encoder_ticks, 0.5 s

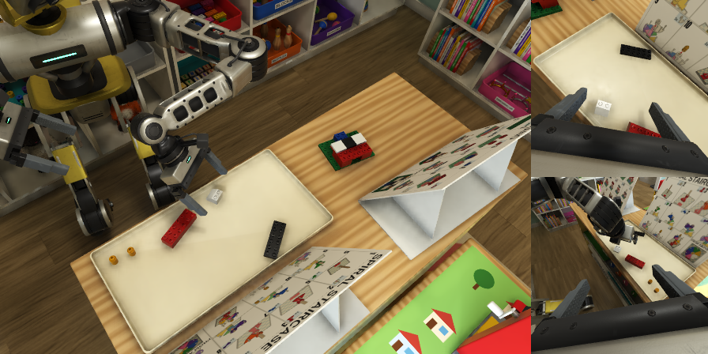R joints 56 33 -25 134 -98 88 -1, 363 -43 238, 31 76 -57, 95 -25 19, 110. L joints 92 38 -93 112 -123 105 115, 485 210 89, 43 43 -79, 70 -71 0, 109. Torso joints 266. Camera 973 78 902, -48 27 -83, 44 90 4
2685,2426,1769,3568,937,3047,2038,110,3089,2486,993,3325,646,3243,3352,109,266

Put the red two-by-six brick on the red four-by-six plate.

2681,2427,1768,3569,935,3045,2036,110,3090,2319,964,3257,662,3192,3354,109,267
